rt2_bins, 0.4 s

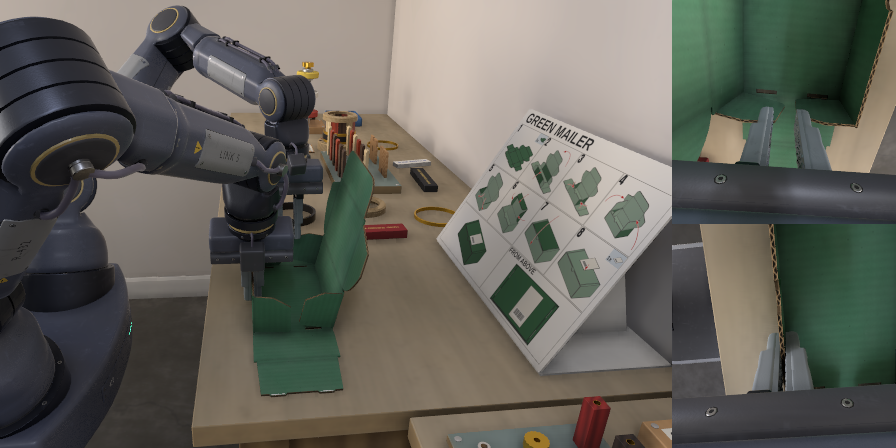R 380 -42 38, 0 26 -97, 100 -1 0, 3. L 443 99 70, 2 0 -100, -100 1 -2, 18. Base. Camera 372 -760 445, 16 91 -39, 99 -16 4

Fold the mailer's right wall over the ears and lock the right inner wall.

0 128 128 128 128 128 128 255 124 128 122 128 127 128 212 128 128 128
